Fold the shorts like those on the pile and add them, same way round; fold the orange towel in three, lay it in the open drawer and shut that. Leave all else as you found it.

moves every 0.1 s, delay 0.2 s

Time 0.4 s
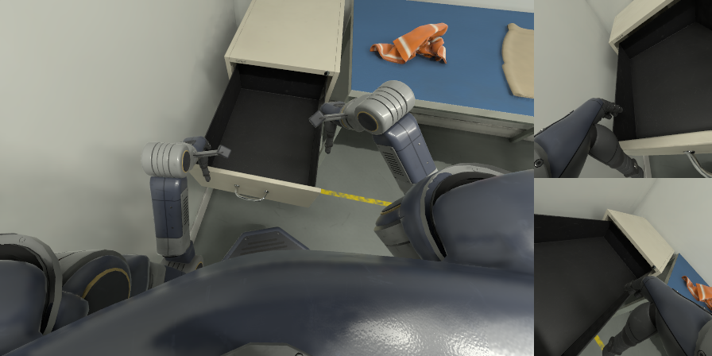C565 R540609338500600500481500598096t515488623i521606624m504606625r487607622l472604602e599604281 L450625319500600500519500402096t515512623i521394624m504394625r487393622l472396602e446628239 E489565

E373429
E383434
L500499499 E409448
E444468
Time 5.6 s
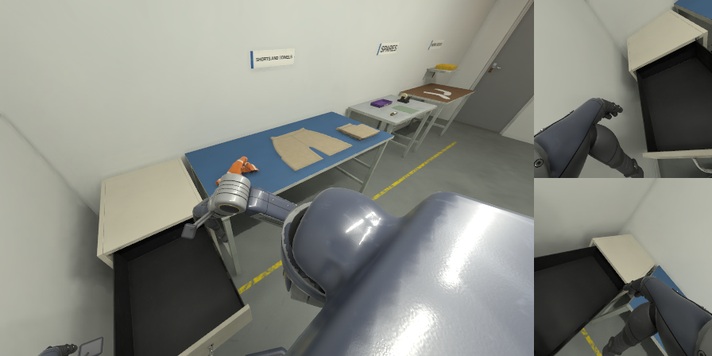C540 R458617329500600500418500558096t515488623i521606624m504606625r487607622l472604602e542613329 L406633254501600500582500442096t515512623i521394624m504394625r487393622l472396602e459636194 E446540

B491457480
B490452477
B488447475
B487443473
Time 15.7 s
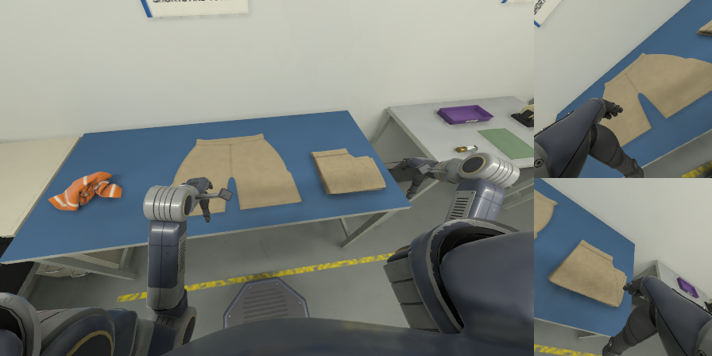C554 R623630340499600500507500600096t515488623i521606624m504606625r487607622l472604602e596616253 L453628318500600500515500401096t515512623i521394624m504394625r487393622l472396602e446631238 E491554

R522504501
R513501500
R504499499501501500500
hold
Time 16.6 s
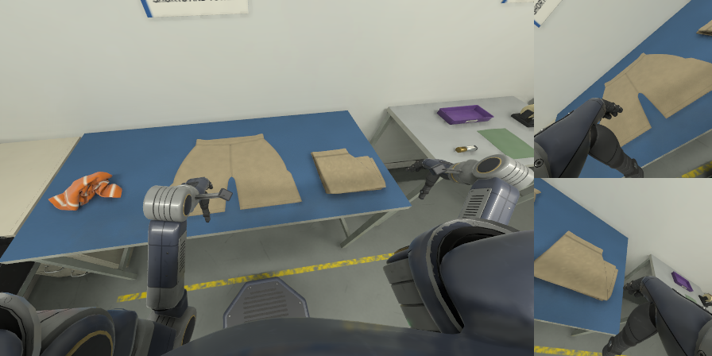C554 R635632341500600501511499599096t515488623i521606624m504606625r487607622l472604602e600613254 L453628318500600500515500401096t515512623i521394624m504394625r487393622l472396602e446631238 E491554

hold
hold
B502501502
B509505509
B518512519
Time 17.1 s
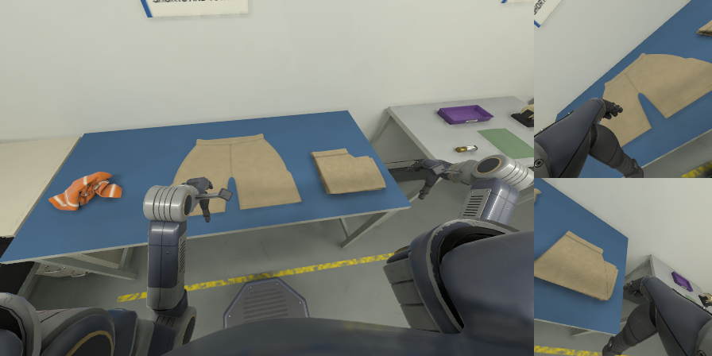C554 R635632341500600501511499599096t515488623i521606624m504606625r487607622l472604602e599613254 L453628318500600500515500401096t515512623i521394624m504394625r487393622l472396602e446631238 E491554

B527518530
R494499503499500499500 B535523539
B543528546
B548532551
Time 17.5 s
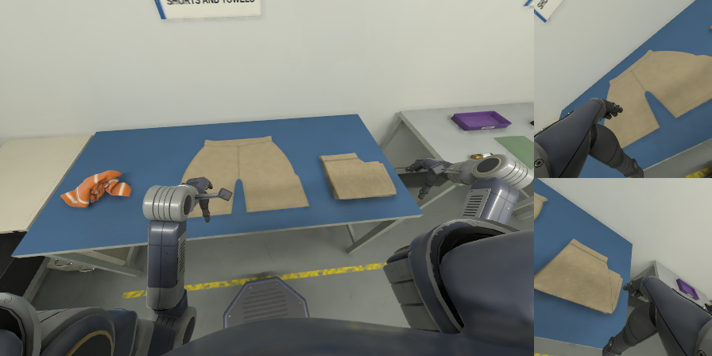C554 R634632342500600501511499599096t515488623i521606624m504606625r487607622l472604602e598613256 L452627319499600500515500401096t515512623i521394624m504394625r487393622l472396602e444631240 E491554

B551535556
B553536559
B554537560
B553537559
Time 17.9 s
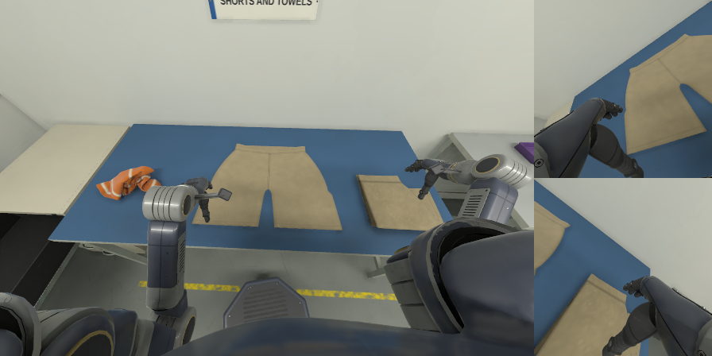C555 R634632341500600500511500599096t515488623i521606624m504606625r487607622l472604602e599613254 L453628318500600500515500401096t515512623i521394624m504394625r487393622l472396602e445631238 E491554

B551535556
B547531552
B541527546
B534523537
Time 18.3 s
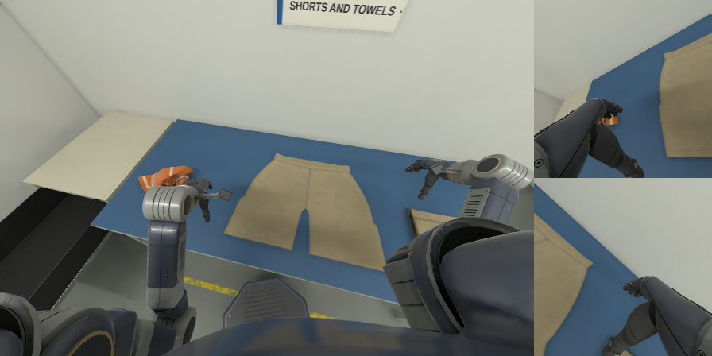C555 R635632341500600500511500599096t515488623i521606624m504606625r487607622l472604602e600613253 L453628318500600499515499401096t515512623i521394624m504394625r487393622l472396602e446631237 E491554

B526517528
B517511519
B508505509
hold
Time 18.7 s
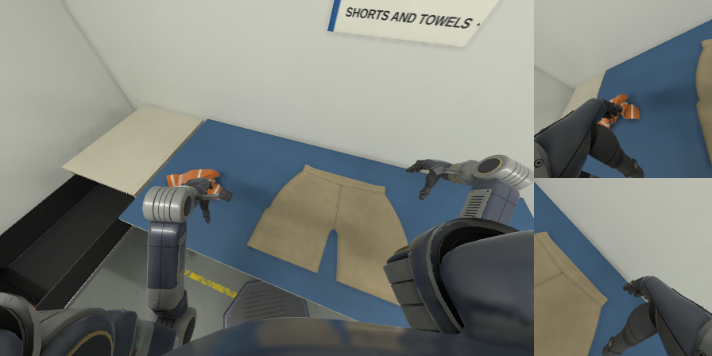C555 R635632340501600500511500599096t515488623i521606624m504606625r487607622l472604602e600613253 L454628317500600499515499401096t515512623i521394624m504394625r487393622l472396602e447631237 E491554

hold
R501500499
hold
hold
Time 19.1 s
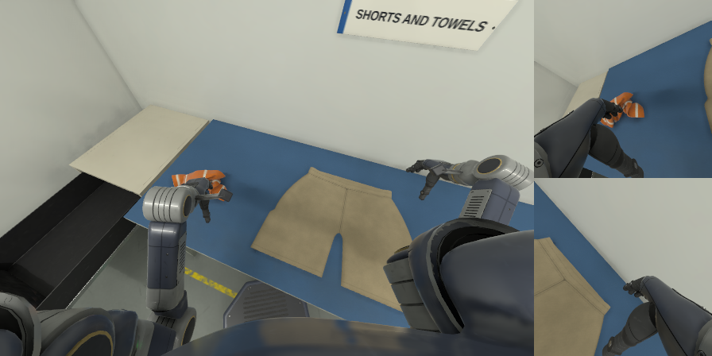C554 R635632340500600500511500599096t515488623i521606624m504606625r487607622l472604602e599613254 L453628318500600500515500401096t515512623i521394624m504394625r487393622l472396602e446631238 E491554

hold
hold
hold
hold
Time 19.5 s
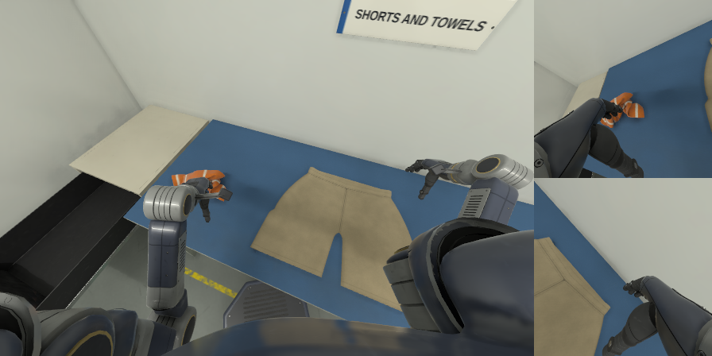C555 R635632341500600500511500599096t515488623i521606624m504606625r487607622l472604602e600613254 L453628318500600499515499401096t515512623i521394624m504394625r487393622l472396602e446631238 E491554

L499500499
R499503499e500504501 L499504499e500504501
R498511499e500512500 L499512499e500512501
R499518499e500519500 L499518499e500519501
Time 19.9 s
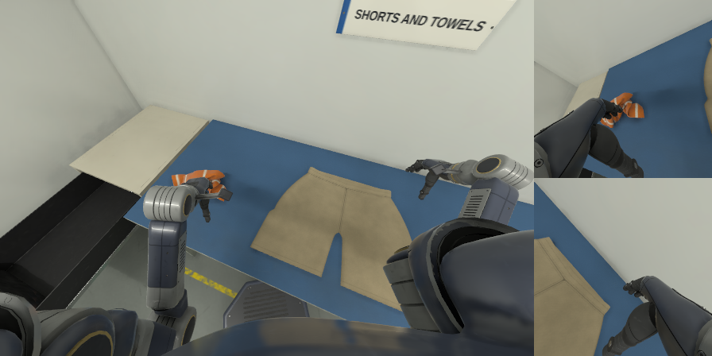C554 R635632341500600500511500599096t515488623i521606624m504606625r487607622l472604602e599613254 L453628318500600500515500401096t515512623i521394624m504394625r487393622l472396602e446631238 E491554

R499519499e501521501 L499520499e500521501
R499517499e501518501 L499517499e500519502
R499510499e501511500 L499511499e500512502
hold
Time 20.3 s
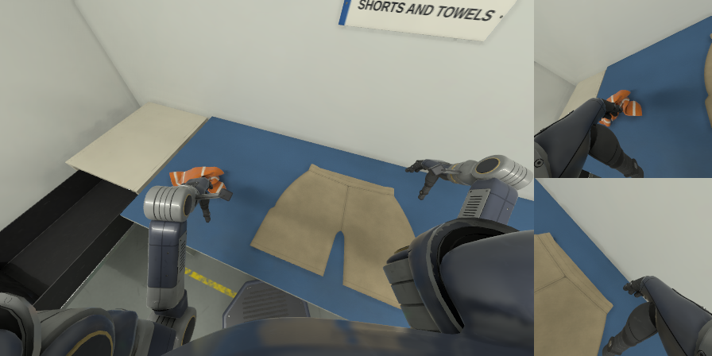C554 R635632341500600500511500599096t515488623i521606624m504606625r487607622l472604602e599613254 L453628318500600500515500401096t515512623i521394624m504394625r487393622l472396602e446631238 E491554

hold
hold
hold
hold
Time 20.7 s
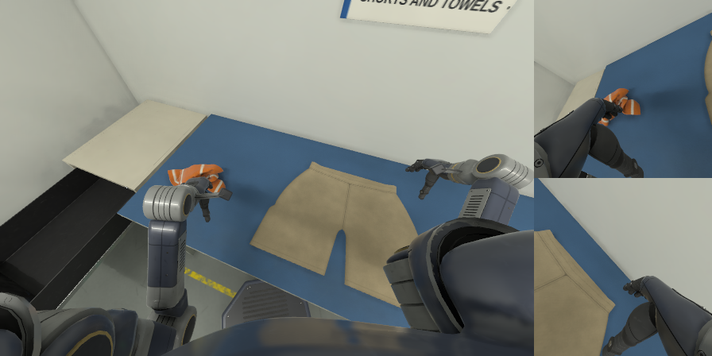C554 R635632341500600500511500599096t515488623i521606624m504606625r487607622l472604602e600613254 L453628318500600500515500401096t515512623i521394624m504394625r487393622l472396602e446631239 E491554

E491503
E467510
E436519
E411527
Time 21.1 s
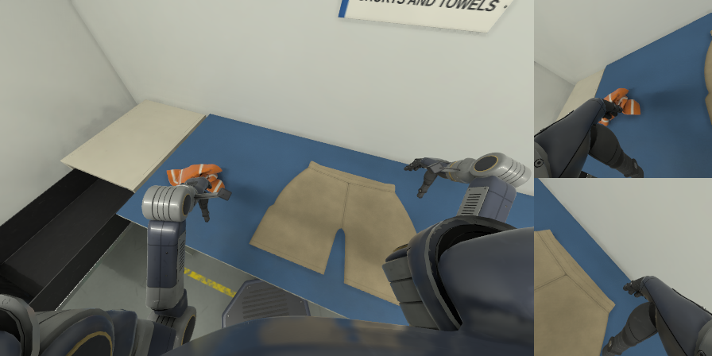C555 R633632344500600500509500600096t515488623i521606624m504606625r487607622l472604602e599613256 L451628317500600500517500402096t515512623i521394624m504394625r487393622l472396602e446631237 E490555

E405529
E420524
hold
hold
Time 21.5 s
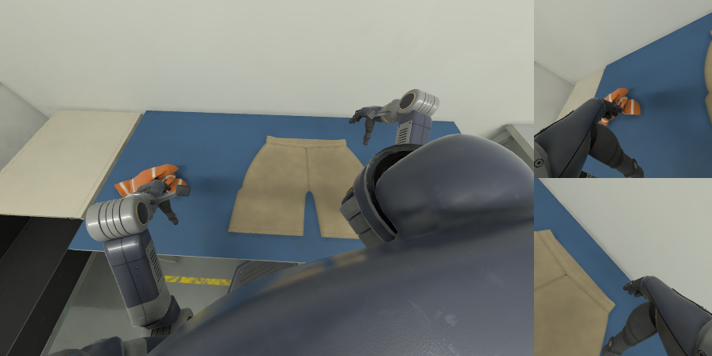C561 R585630384500600500474500596096t515488623i521606624m504606625r487607622l472604602e584611291 L424626296500600500551500414096t515512623i521394624m504394625r487393622l472396602e447629220 E470561

hold
hold
hold
hold
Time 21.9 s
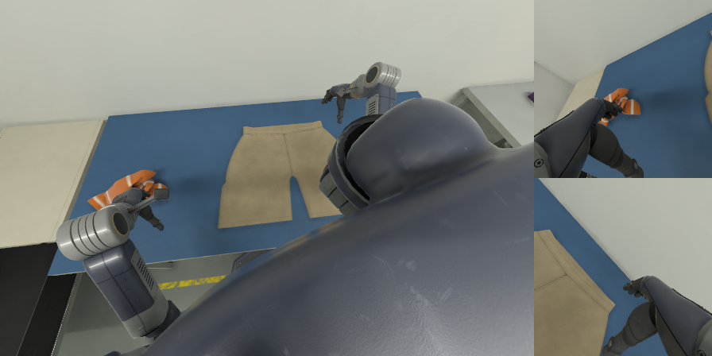C563 R566629394500600500462500593096t515488623i521606624m504606625r487607622l472604602e577610301 L417625287500600500561500421096t515512623i521394624m504394625r487393622l472396602e449628214 E463563

hold
R491499499500498500500t500501500i500499500m500499500r500499500l500499500 L504499498500504500500t500498500i500501500r500501500l500501500
R482499499500497500500i500499500m500499500r500498500l500498501 L507499498500507500500t500493502i500503501m500502500r500503500l500502501
R476499498500496500500t500507502i500496501m500497500r500498500l500499501 L509500498500509500500i500504501m500504500
R474499498500495500500t500503501i500498501m500496500r500497500l500497502 L510501499500511500500t500498501r500503500l500501501
R473500499500495500500i500498501m500497500l500499501 L511502499500512500500t500501500m500503500r500502500l500502501
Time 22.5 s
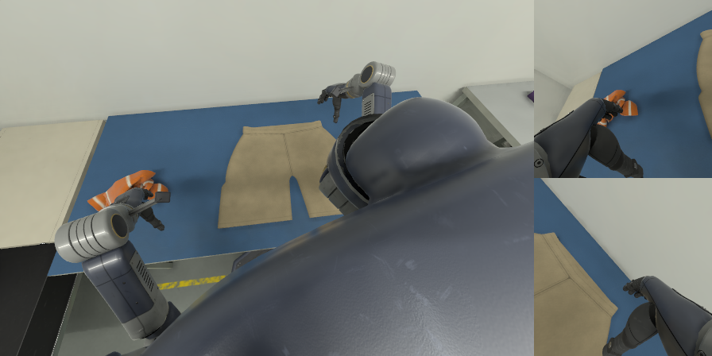C563 R562630394500600500460500592096t515489623i521604624m504606625r487606622l472603603e576611302 L419625287500600499556500417096t515510624i521396625m504394625r487394622l472397603e449628213 E463563

R471500499500495500500t500501500i500497500m500497500r500497500l500498501 L512502498501513500500t500500499i500502500m500503500r500503500l500501501
R468500499501494500500t500505501i500496501m500499500 L513502498501514500500t500495501i500503501m500501500l500502501
R467501499501493500500t500503500i500498500m500497500r500497500l500498501 L513503499500515499500t500498500i500503500m500503500r500503500l500499500
R466502499500493500500t500506501i500498500r500497500 L514504499500516499500t500494501i500503500r500503500l500503502
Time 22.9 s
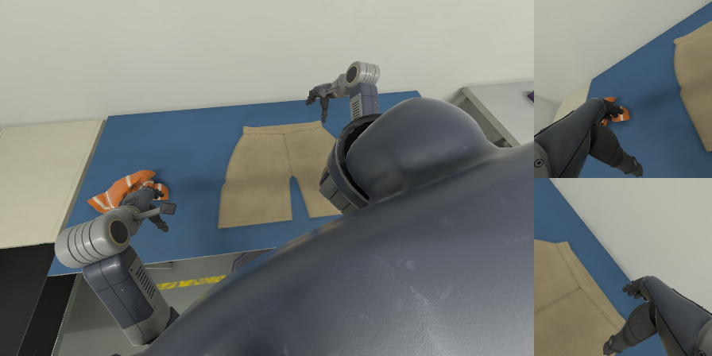C563 R549630394500600500452500588093t515493624i521600626m504602625r488602622l472600605e573612303 L425626287500600500538500408091t515506625i521400625m504399625r488398622l472399604e451628211 E463563

R465502499500493500500t500514502i500493501m500495500r500495500l500498501 L514505499500516500500t500485502i500508501m500505500r500505500l500505502
R465502500500493500500t500501500i500499500m500499500e495498509 L515506500500516500500t500498500i500501500m500501500l501504502
R465503500500493500500t500509501i500496501m500497501r500496500l500498501e495497510 L515506500500517500500t500493500i500504500m500503500r500505500l501504502
R465504500500493501500t500494498i500501499m500497500r500497500e493498510 L516507500501518500500t500507498i500499499m500503500
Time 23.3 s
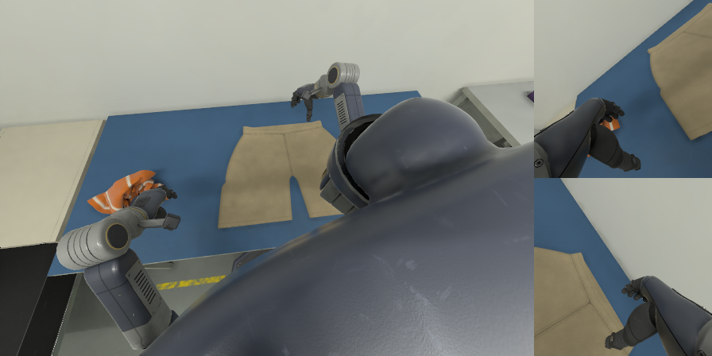C563 R534631394501600500443500582079t515503626i521595626m504598625r488597622l472597606e570612306 L431628288500600500515500401076t515496626i521406626m504403625r488403622l472403606e452628209 E463563

R464504500500493501500t500498499i500499499m500495500r500496500l500497501 L516508500501518499500t500502499i500502499m500505500r500505500l500503501
R465504500500492500500i500500499 L515508500500518499500t500501499i500503499m500505500l500503501
R465505500501492500500t500501500i500497500m500495500r500496500l500497501 L515508500500518500500i500504500m500505500r500505500l500503501
R466506500500493500500t500503500i500495500m500495500r500497500l500498501 L516509501500518500500t500497500i500504500m500505500l500503501
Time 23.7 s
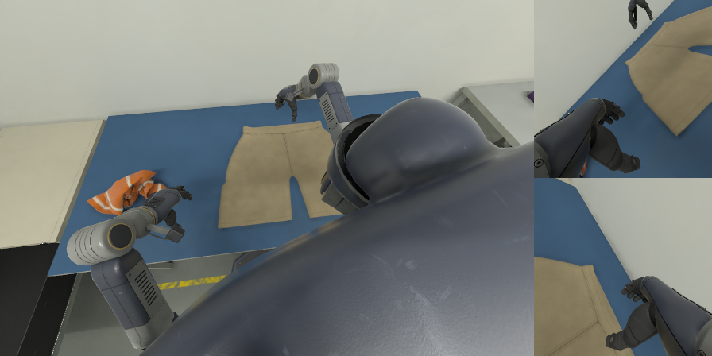C563 R518633395500600500435500576079t515501625i521595626m504594625r488593622l472594607e567611311 L438631288500600500488500401077t515499625i521407625m504407625r488408621l473406607e454628207 E463563

R467506500500493500500m500495500r500495500l500496502 L516510501500517500500t500496500i500505500m500505500r500505500l500505501
R468505501501492501500i500496500m500496500 L515510500500517500500m500505500r500503500l500504501
R469506501500492501500t500502500i500496500m500495500r500495500l500495501 L515510500501517499500t500497500i500505500m500505500r500504500l500504501
R471507501500493500500i500496500 L515511501501517499500t500497500
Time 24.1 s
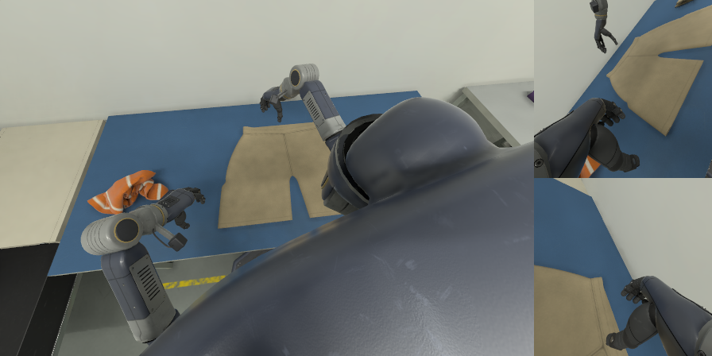C563 R506636395501600500427501569072t515503625i521590626m504589625r488589622l472592608e562610316 L444635289500600500465500406068t515496625i521412625m504412625r488412621l473410609e453628207 E463563

R472508501501494500500t500506500i500496500m500496500r500496500l500496500 L515513501500517500500t500496500i500504500m500504500r500504500l500504500
R473511501501494500500t500507500i500496500m500497500 L514515501500516500500
R475515501500494500500i500495500m500496500r500496500l500496500 L512516502500515500500t500496500i500503500m500504500r500504500l500503500
R478517501500494501500t500502500i500496500e490496508 L512517502500514500500t500496500
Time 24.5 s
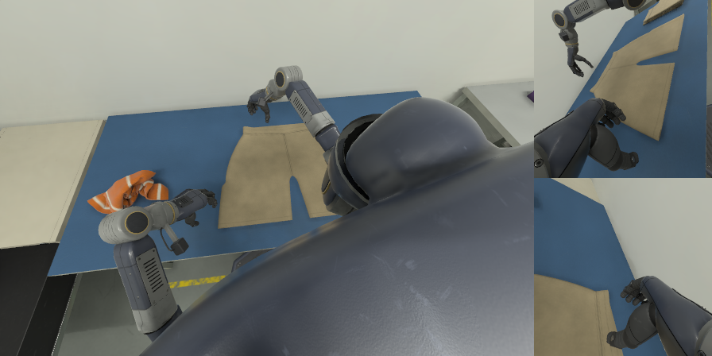C563 R492639396500600500420500560065t515505625i521586626m504584625r488584622l472586609e557608321 L451640290500600500442500419059t515492625i521417625m504417625r488416622l473415610e453628208 E463563

R479518501501494501500t500503500i500495500m500496500r500496500l500497500 L511517502500513500500t500496500i500503500m500503500r500503500l500503500
R481518501501495500500 L510516502500512499500t500496500
R483517500500496500500i500496500m500497500r500497500l500498500 L509515501500511500500t500492499i500505500m500503500r500502500l500503500
R486515501500496500500t500503500i500498500 L508513501501510500500t501481497i500510499m500506499l500501500
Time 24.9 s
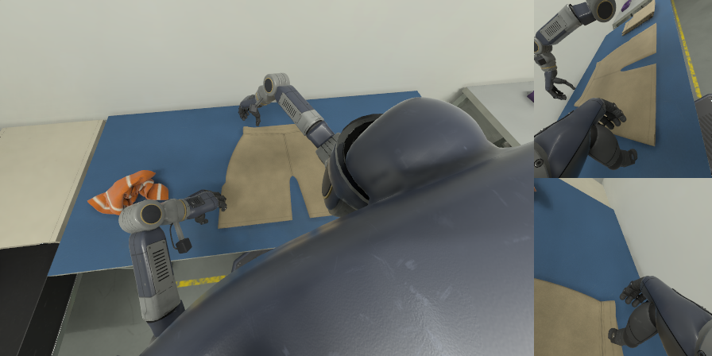C563 R481648397500600500414500552053t515512625i521579626m504579625r488580622l472581609e552607325 L457649291500600500424500435050t515487625i521421625m504421625r488421622l473419609e452628209 E463563

R488512500501496500500i500498500 L507511501501508500500t500497500i500502500m500501500
R493506500t500510498i500495499m500497499 L504507500500505500500t499504500i500498500
Rt500502500i501500500m499500500 Lt499509501
R500499499i500501500
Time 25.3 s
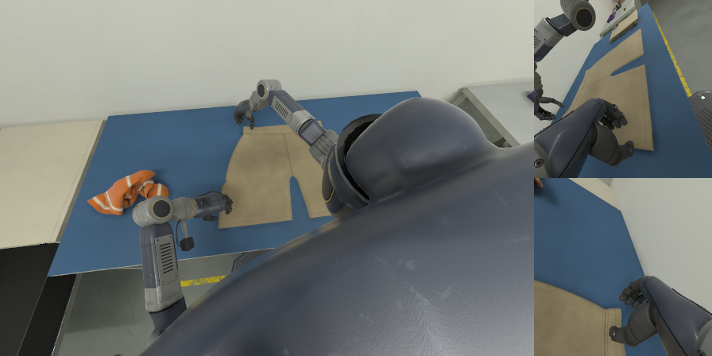C563 R475655398500600500412501547047t515515625i521577626m504577625r488578622l472580609e547606327 L460654292500600500416500446035t516476624i521427625m504425625r488422622l473421609e451628211 E463563

R500499498t500497500m500501500
hold
hold
L500499498
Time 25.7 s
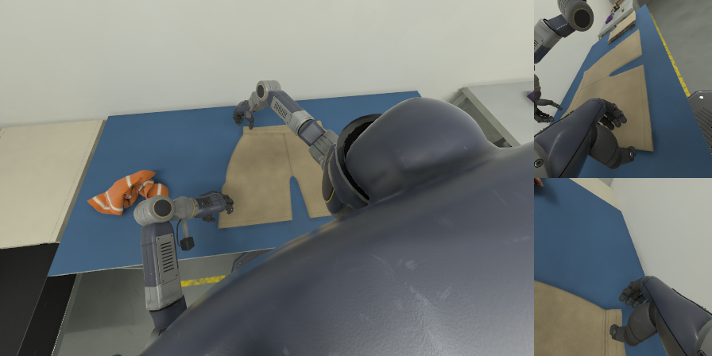C563 R475655398500600500412500547045t515517625i521576625m504577625r488578622l472580609e546606327 L460655292500600500415500447044t515483624i521424625m504423625r488422622l473421609e451628211 E463563

hold
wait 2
R498508500 L499509497
R497516500 L499517497
R498519499 L499520497
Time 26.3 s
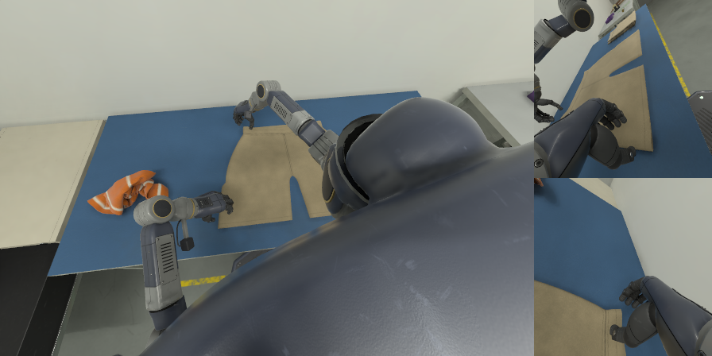C563 R475655398500600500412500547045t515517624i521576625m504577625r488578622l472580609e546606327 L460655292500600500415500447044t515483624i521423625m504423625r488422622l473421609e451628211 E463563

R499518499 L499518498
R500515499 L500515499
R500512499 L500512499
R500508499 L500509499
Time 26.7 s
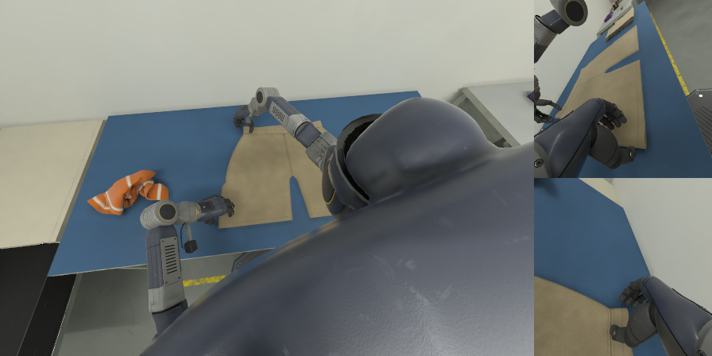C563 R474663398500600500412500547045t515517624i521576625m504577625r488578622l472580609e544607326 L460662291500600500415500447044t515483624i521423625m504423625r488422622l473421609e452628208 E463563

R500505498 L500506499
R500504498 L500504499
R500505499 L500505499
R500505499
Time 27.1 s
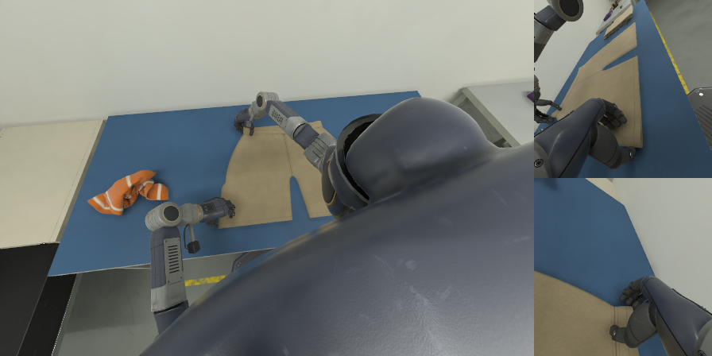C563 R474666399500600500412500547045t515516624i521576625m504577625r488578622l472580609e543608326 L460667292500600500415500447044t515483624i521424625m504424625r488422622l473421609e453628208 E463563

Rt501501501 Li500499501
hold
Li500498501m499498501
Rt501504500i500498500m500498500r500497500l500497500 Li500499500m500499501r500504500l500503500
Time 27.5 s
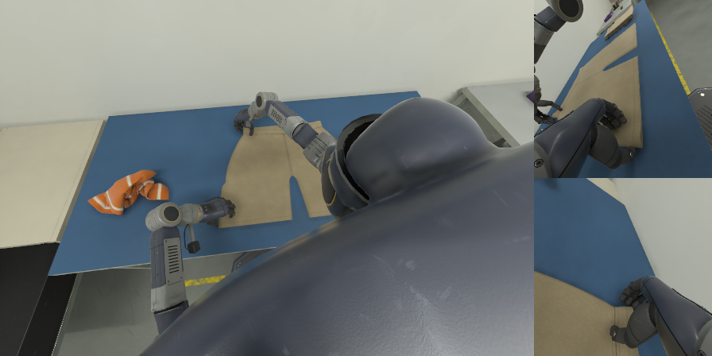C563 R474666399501600500412500547046t515516624i521576625m504577625r488578622l472580609e542608327 L460667292501600501415501447043t515483624i521424625m504424625r488422622l473421609e452628208 E463563

R502504498t501507499i500496500m500499500r500494500l500493500 L500503499t501492499i500503500m500501500r500507500l500506500
R503502497t500504500i500497500m500497500r500497500l500498500 L501501500t501483497i500508499m500504499
Rt501509499i500496499r500495500l500495500 L502501500t502472493i500515498m500507499
R502502498500500501500t502522495i500489498m500494499r500496500 L502501500t503467488i500520495m500510498r500503500l500503500
R503502497t503536489i500482496m500491498l500495500 Lt503475490i500518495m500510498r500504500l500505500
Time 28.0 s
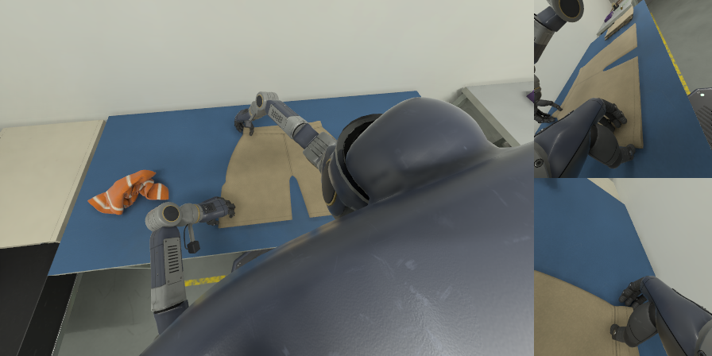C563 R474666399501600500412501547041t515518624i521573625m504575625r488573622l472575609e543608327 L460666292501600500415501447035t515476623i521426625m504425625r488428622l472426609e452628208 E463563

R502501497t503536487i500483495m500490497r500496500l500496500 L501501500t501489496i500511497m500508499r500506500l500507500
R501500498i499487496m500490498r500495500l500494500 L502500500t498525509i500491503m500498502r500501500l500501500
R502499498t501512496m500492499r500493500l500493500 L502499500t498523509i500493503m500498503r500501500l500501500
R502499497t501508498i499490498m500495500r500494500 L502500500i500492503m500497503
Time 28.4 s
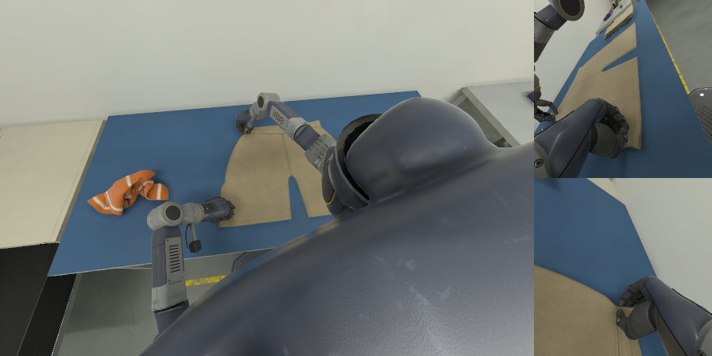C563 R475667398500600500412500547004t517545618i521560623m504566623r488569622l472571610e544608325 L461667292500600500415500447000t517449615i521441622m504436623r488433622l472431609e452628208 E463563

R502499497m500496500r500495500l501495500 L502501500t499505503i500498502m500501502r500503500l500503500
R502499498t501506498r500495500l501495500 L502501500t500492499i500501500m499500500r500505500l500505500
R502500499i500489497m500495499 Lt502479494i500507498m500503499r500505500l500505500
R502500498r500497500 L502502500t503469487i499513495m500507497r500505500l500505500
